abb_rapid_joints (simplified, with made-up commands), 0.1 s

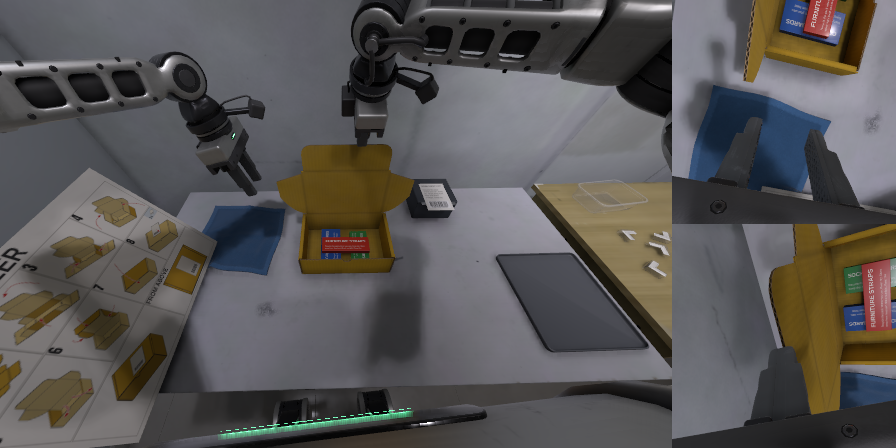R joints 104 28 -97 92 -98 81 -20, 539 -100 300, 37 -3 -93, -92 7 -37, 0. L joints 99 36 -105 82 110 -72 -52, 513 140 224, -1 -26 -97, -100 7 0, 38. Torso joints 445. Base. Head -5 50. Camera 117 -7 545, 63 -6 -77, -9 -100 0
T_ROB_R: MoveAbsJ [104.0,27.6,-97.1,92.1,-98.3,81.3,-20.0], v10, fine, tool0;
T_ROB_R: g_MoveTo 0.0;
T_ROB_L: MoveAbsJ [99.2,35.7,-105.2,82.4,110.3,-71.8,-51.7], v10, fine, tool0;
T_ROB_L: g_MoveTo 38.3;
Set_torso [445.1];
Set_base [0.0,0.0,0.0];
Set_head [-5.3,50.4];

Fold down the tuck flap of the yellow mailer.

T_ROB_R: MoveAbsJ [104.5,28.6,-98.6,96.2,-98.7,80.5,-16.8], v200, fine, tool0;
T_ROB_R: g_MoveTo 0.4;
T_ROB_L: MoveAbsJ [99.2,35.7,-105.2,82.3,110.4,-71.8,-51.9], v10, fine, tool0;
Set_head [-5.2,50.3];
